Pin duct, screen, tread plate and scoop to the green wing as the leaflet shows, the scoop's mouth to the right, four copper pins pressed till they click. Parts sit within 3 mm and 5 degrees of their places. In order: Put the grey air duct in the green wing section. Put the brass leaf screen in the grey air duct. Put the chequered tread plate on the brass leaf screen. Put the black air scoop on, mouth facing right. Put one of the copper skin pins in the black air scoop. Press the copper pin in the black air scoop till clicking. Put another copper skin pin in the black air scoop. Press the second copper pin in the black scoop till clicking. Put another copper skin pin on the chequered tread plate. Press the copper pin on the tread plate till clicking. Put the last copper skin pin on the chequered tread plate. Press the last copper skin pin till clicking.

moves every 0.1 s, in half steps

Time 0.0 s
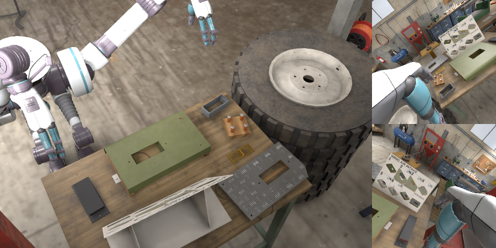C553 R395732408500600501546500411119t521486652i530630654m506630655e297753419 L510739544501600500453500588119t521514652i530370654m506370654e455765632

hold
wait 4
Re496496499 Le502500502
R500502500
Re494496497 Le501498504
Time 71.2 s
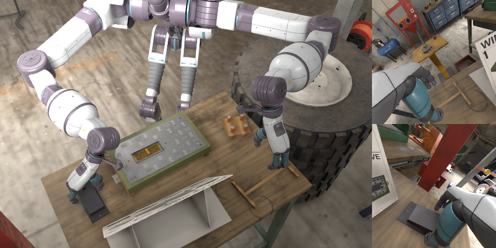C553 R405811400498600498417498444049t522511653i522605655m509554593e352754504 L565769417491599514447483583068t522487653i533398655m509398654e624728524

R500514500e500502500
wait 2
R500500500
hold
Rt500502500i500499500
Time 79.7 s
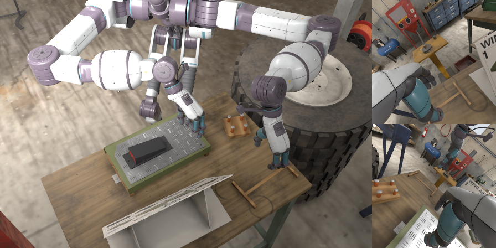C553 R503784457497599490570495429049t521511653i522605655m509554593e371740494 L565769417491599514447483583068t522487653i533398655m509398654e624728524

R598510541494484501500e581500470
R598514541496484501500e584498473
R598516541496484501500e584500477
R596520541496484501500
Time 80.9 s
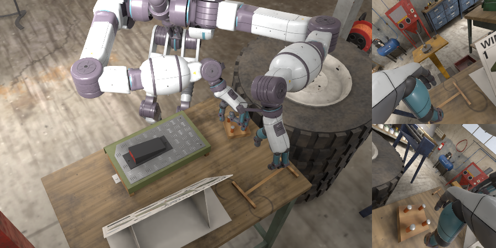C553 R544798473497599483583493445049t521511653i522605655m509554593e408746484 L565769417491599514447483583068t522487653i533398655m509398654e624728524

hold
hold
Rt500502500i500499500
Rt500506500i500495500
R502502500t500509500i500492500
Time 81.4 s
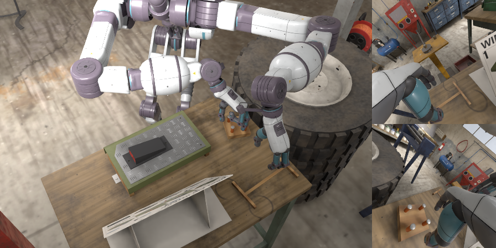C553 R544798473497599483583493445046t522513653i522604655m509554593e407746484 L565769417491599514447483583068t522487653i533398655m509398654e624728524

Rt500511500i500490500
Rt500511500i500489500
Rt500510500i501489500
Rt500509500i501489500
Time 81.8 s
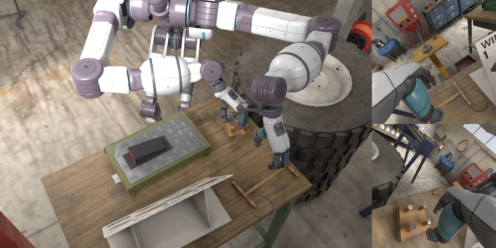C553 R544799473497599483583493445027t522526653i522591655m509554593e408747484 L565769417491599514447483583068t522487653i533398655m509398654e624728524

Rt500507500i501495500
Rt500502500i500496500
Rt500499500i500499500
Rt500504499i500493499m500500499
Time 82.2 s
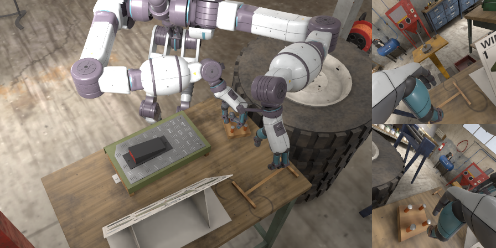C553 R544799473497599483583493445019t521530653i523584655m509554593e408747484 L565769417491599514447483583068t522487653i533398655m509398654e624728524

Rt500501500i500499500m499500500
Rt500503500i500497500
Rt500500501i500502500m500500501
Ri500502500
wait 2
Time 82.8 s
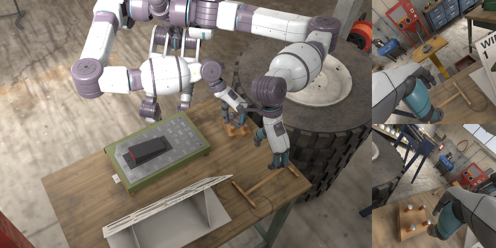C553 R544799473497599483583493445016t521533654i523583655m509554593e408747484 L565769417491599514447483583068t522487653i533398655m509398654e624728524

R502502500t500500499
hold
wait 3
R502502500
hold
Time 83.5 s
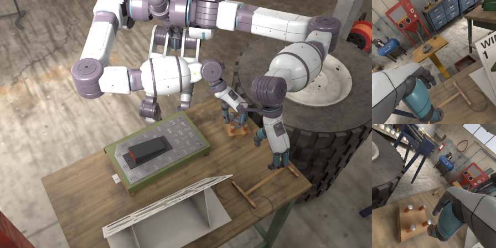C553 R544799474497599483583493445016t522533653i523583655m509554593e408747484 L565769417491599514447483583068t522487653i533398655m509398654e624728524

R502504500500500498500
R500512500
R500522500
R500528500
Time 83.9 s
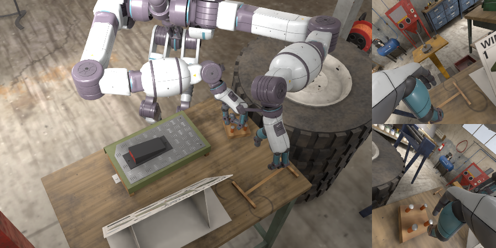C553 R544802474498599483583493445016t522533653i523583655m509554593e408749484 L565769417491599514447483583068t522487653i533398655m509398654e624728524

R500530500e500514502
R500524500e498508502
R500512500
R500506500
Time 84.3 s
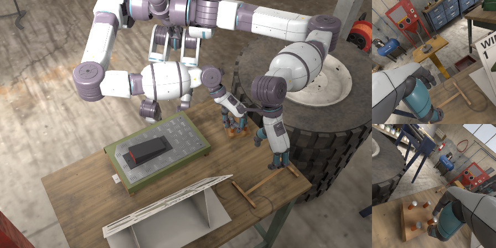C553 R544807474498599483583493445016t522533653i523583655m509554593e408751485 L565769417491599514447483583068t522487653i533398655m509398654e624728524

hold
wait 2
Rt500502500i500497500
Rt500504500i500496500
Ri500496500
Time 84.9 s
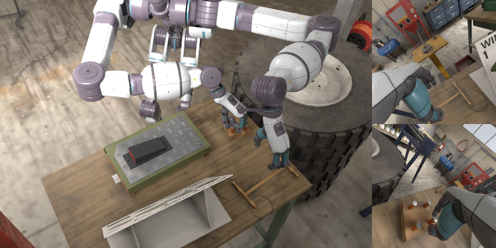C553 R545807473498599483583493445012t522535653i523580655m509554593e408751485 L565769417491599514447483583068t522487653i533398655m509398654e624728524

Rt500503500i501496500
Rt500503500i501496500
Rt500503500i501496500
Rt500503500i500496500
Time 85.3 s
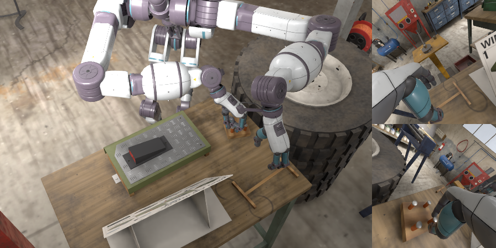C553 R545807473498599483583493445006t522539653i524576655m509554593e408751485 L565769417491599514447483583068t522487653i533398655m509398654e624728524

Rt500503500i500496500
Rt499503500i500496500
Rt499503500i500496500
Rt500504500i501495500
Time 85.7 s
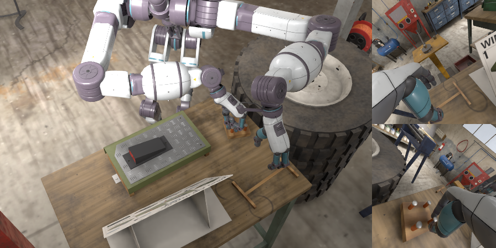C553 R545807473498599483583493445002t521541653i524572655m509554593e408751485 L565769417491599514447483583068t522487653i533398655m509398654e624728524

Rt500502499i500497499m500500499
Rt501505498i501495497m500500497
Rt501508497i501492496m500499496
R500496500m500500496
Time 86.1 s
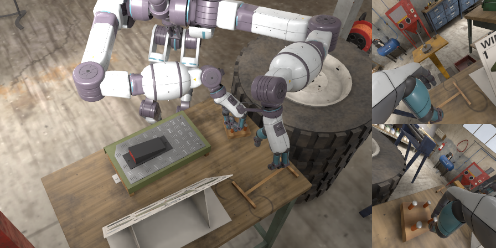C553 R545807473498599483583493445000t521542652i524571654m509554590e408751485 L565769417491599514447483583068t522487653i533398655m509398654e624728524

R500486500i501493498m500500496
R494472497m500500496
R489456494500502500500m500500496
R471448488500504500500m500500496
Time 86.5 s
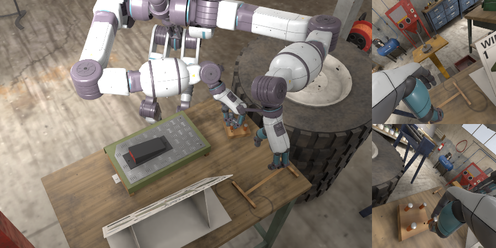C553 R543799473498599483583492445000t521543652i524571654m509554585e407748485 L565769417491599514447483583068t522487653i533398655m509398654e624728524

R447448477500506500500e449464505
R426450464500506500500m500500496e432466509
R416452461500508500500e422470514
R411456458500508500500e421476518
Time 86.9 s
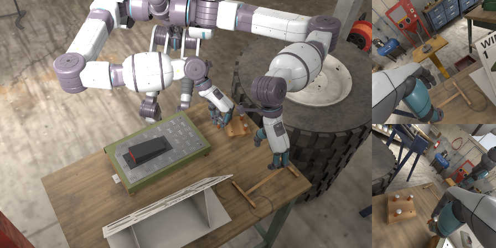C553 R527789465497598483580492440000t521543652i524571654m509555581e393742487 L565769417491599514447483583068t522487653i533398655m509398654e624728524

R411456456500510500500m500501498e419476522
R409462456502512502500e420480524
R409462458502512502500e424480526
R409468458500512500500e428484529
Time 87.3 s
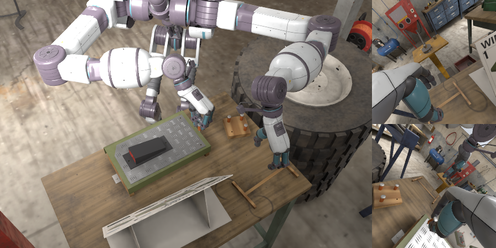C553 R507781456496599483575492434000t521543652i524571654m509556579e376738492 L565769417491599514447483583068t522487653i533398655m509398654e624728524

R407470456500514500500e429484531
R405470455500516500500e431484533
R405470455500516500500
R407472456500516502500
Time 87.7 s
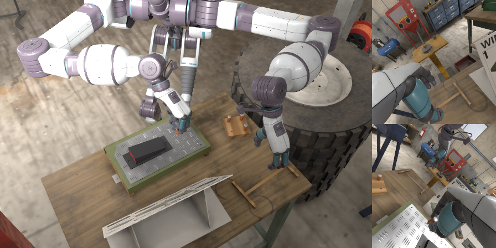C553 R486774447495599484567491426000t521543652i524571654m509556579e360735499 L565769417491599514447483583068t522487653i533398655m509398654e624728524

R407474456500516502500
R407476458500516500500e443492537
R405478455500516500500e443492539
R403480455500514500500e449494538
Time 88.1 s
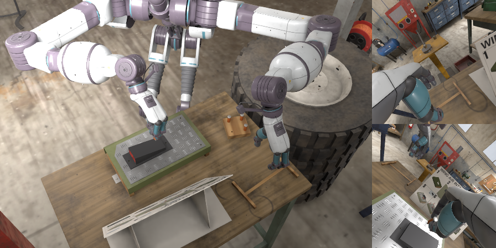C553 R465769437493599484558491419000t521543652i524571654m509556579e348734507 L565769417491599514447483583068t522487653i533398655m509398654e624728524

R403486455500514500500e451496538
R405496455500514502500e457502535
R407508458500514502500e459512533
R425536470500514500500e466520528
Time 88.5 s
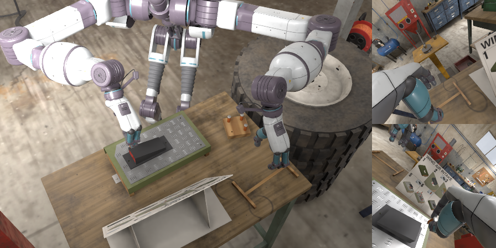C553 R445770429491599486549492413000t521543652i524571654m509556579e338734515 L565769417491599514447483583068t522487653i533398655m509398654e624728524

R459568491500510500500e478534517
R490576503498508502500e489536507
R505572511t502507498e498534500
R509550509500502500500e498526500
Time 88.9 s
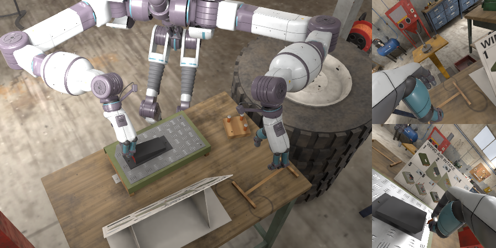C553 R442784429490598485545491411000t522543652i524571654m509556579e335742517 L565769417491599514447483583068t522487653i533398655m509398654e624728524

R505532505e502516498
R502520502e500510500
hold
hold
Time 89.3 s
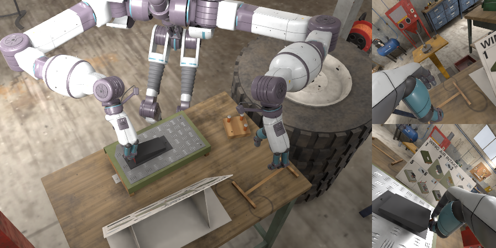C553 R443788429491599486545491411000t522543652i524571654m509556579e335744517 L565769417491599514447483583068t522487653i533398655m509398654e624728524

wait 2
R498500498500500502500
R496500498498500504500
R496504498
R498508500
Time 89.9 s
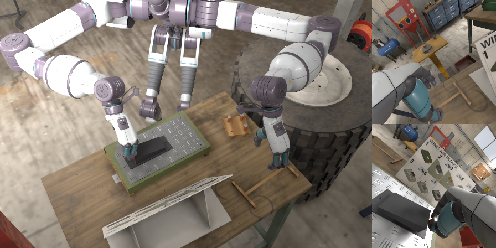C553 R442788429489598485545491411000t522543652i524571654m509556579e335744517 L565769417491599514447483583068t522487653i533398655m509398654e624728524

R500510500
R500510500
R500510500
R500510500
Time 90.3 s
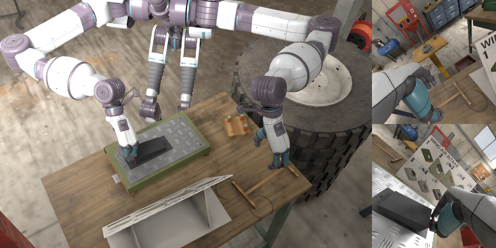C553 R442790429489598485545491411000t522543652i524571654m509556579e335745517 L565769417491599514447483583068t522487653i533398655m509398654e624728524

R500508500
R500506500
R500506500
hold
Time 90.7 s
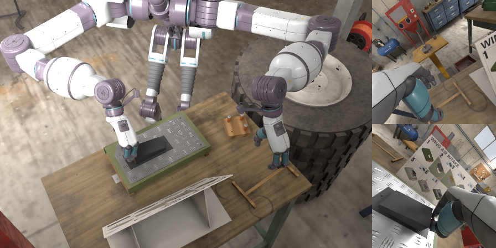C553 R442791429489598485545491411000t522543652i524571654m509556579e335746517 L565769417491599514447483583068t522487653i533398655m509398654e624728524

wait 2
Rt501503499i501496499
Rt500501500i500499500
Rt500499500i500501500
hold
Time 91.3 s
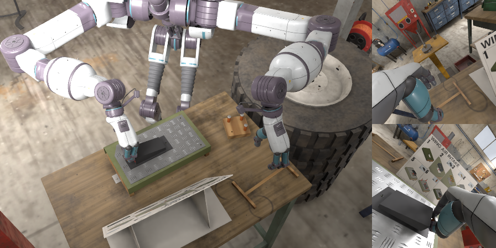C553 R442792429489598485545491411002t522542652i524572655m509556579e335746517 L565769417491599514447483583068t522487653i533398655m509398654e624728524

Rt500499500i500501500
Rt500499500i500501500
Rt500495500i499506500m500500501
Rt500491501i499509500m500501504
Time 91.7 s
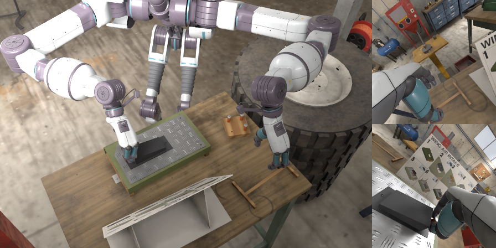C553 R442792429489598485545491411007t522539652i524576654m509556580e335746517 L565769417491599514447483583068t522487653i533398655m509398654e624728524

Rt500493501i499509500m500500506
Rm500499510
hold
Rm500501504
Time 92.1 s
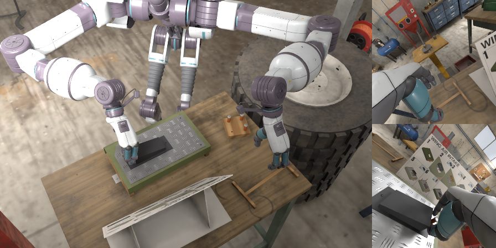C553 R442792429489598485545491411016t521533653i523583655m509555590e335746517 L565769417491599514447483583068t522487653i533398655m509398654e624728524

Rm500500503
R500498500
R498492500
R498484502m500500501
R496474503
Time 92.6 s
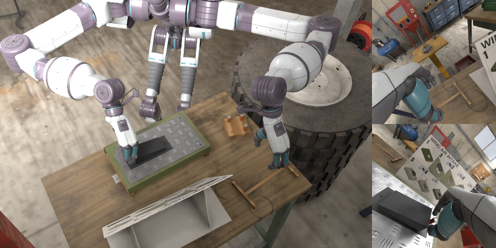C553 R442790429489598485545491411016t521533653i523583655m509555592e335745518 L565769417491599514447483583068t522487653i533398655m509398654e624728524

R497468506e500478502
R495470509
R492478515
R489490519
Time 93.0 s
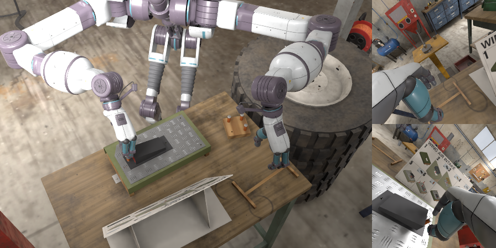C553 R441784431489598485545491411016t521533653i523583655m509555592e333742519 L565769417491599514447483583068t522487653i533398655m509398654e624727524

R489498519
R492506515
R495512509
R499516504
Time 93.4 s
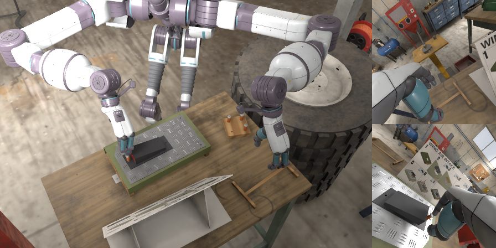C553 R439785434489598484545491411016t521533653i523583655m509555592e331743521 L565769417491599514447483583068t522487653i533398655m509398654e624728524

R500518502
R500522502
R498528502502500500500
R498528500
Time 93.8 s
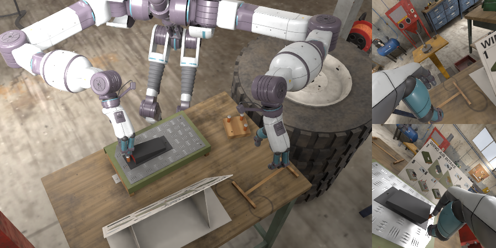C553 R439787435490598483545490411016t521533653i523584654m509555592e331744522 L565769417491599514447483583068t522487653i533398655m509398654e624727524

R498530500i500499501
hold
hold
hold
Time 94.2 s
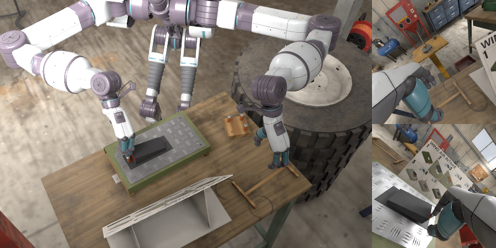C553 R439788435490598483545489411016t521533653i523583655m509555592e330745522 L565769417491599514447483583068t522487653i533398655m509398654e624728524

hold
R499516496e505494495
R499508496
R499502496
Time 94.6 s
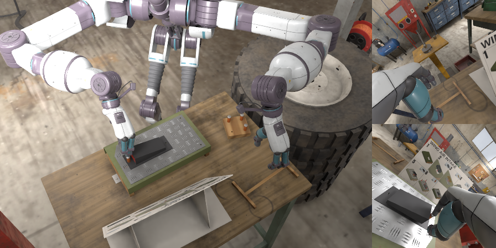C553 R439788435490598484545490411016t521533653i523582655m509555592e331744522 L565769417491599514447483583068t522487653i533398655m509398654e624728524

R499494496
R501486496
R506480501
R521478511500498502500
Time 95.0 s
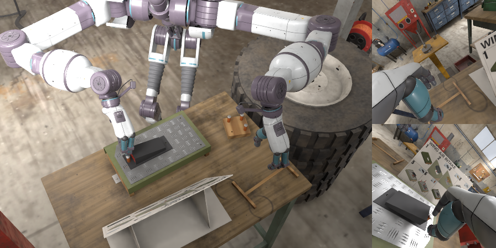C553 R440785435489598485545491411016t521533653i523583655m509555592e331743521 L565769417491599514447483583068t522487653i533398655m509398654e624728524

R540480521500496502500
R560482532500494502500e528482473
R574486538500492502500e537482466
R583488545499490504500e543484461
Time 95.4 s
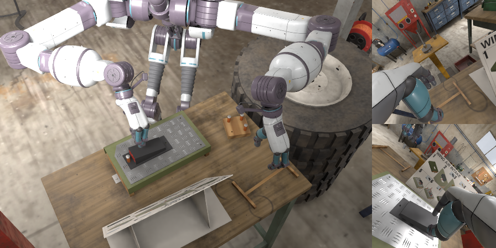C553 R453781442488598484550491414016t521533653i523583655m509555592e337740516 L565769417491599514447483583068t522487653i533398655m509398654e624728524

R589490548498488504500e552482458
R593492548498488504500e556480457
R593494548498486504500
R591498548498484504500
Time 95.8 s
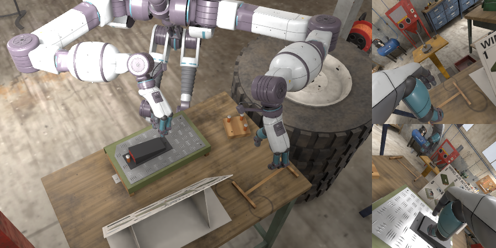C553 R473779452487597480558491419016t521533653i523583655m509555592e349736506 L565769417491599514447483583068t522487653i533398655m509398654e624728524

R591500548498484504500
R593500548498484504500e572486459
R592502550497484506500e578482460
R590504550496484503500e579486464
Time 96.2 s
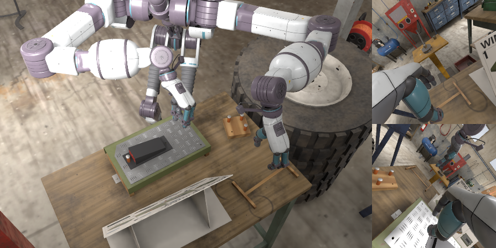C553 R493780463486596477568492427016t521533653i523583655m509555592e364733497 L565769417491599514447483583068t522487653i533398655m509398654e624728524

R590506550496484503500
R590508550496484503500
R591510548498484504500
R591514548498484502500e588496475
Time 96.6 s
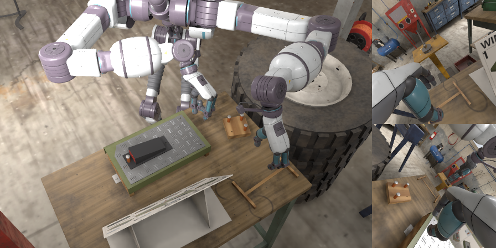C553 R513781473486595472576492435016t521533653i523583655m509555592e383732490 L565769417491599514447483583068t522487653i533398655m509398654e624728524

R591518548496486501500e592498478
R589524548496488501500e591502482
R585530547498488502500e589510483 Le502498502
R577534542496488501500e582512488
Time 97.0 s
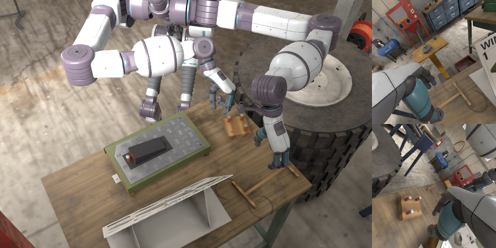C553 R532787483487594469582492443016t522533653i523583655m509555592e402732486 L565769417491599514447483583068t522487653i533398655m509398654e624727524

R566548537498490502500e574524491
R548542522498494500500
R526546515
R509534507500498498500
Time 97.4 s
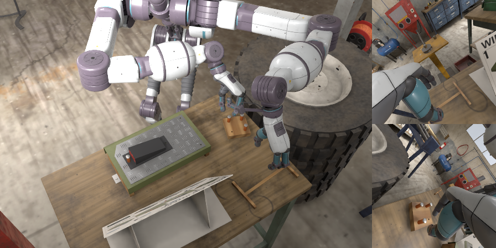C553 R541796488487594467584492446016t522533653i523583655m509555592e415737485 L565769417491599514447483583068t522487653i533398655m509398654e624727524

R502522502
R500512500
hold
R500500500
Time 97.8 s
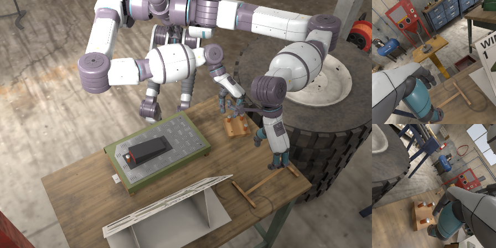C553 R541799488488594467584492446016t522533653i523583655m509555592e415740484 L565769417491599514447483583068t522487653i533398655m509398654e624727524

hold
R500502500
R504514501498500500500e504530499
R508526501e508560499
R508532501e502560498
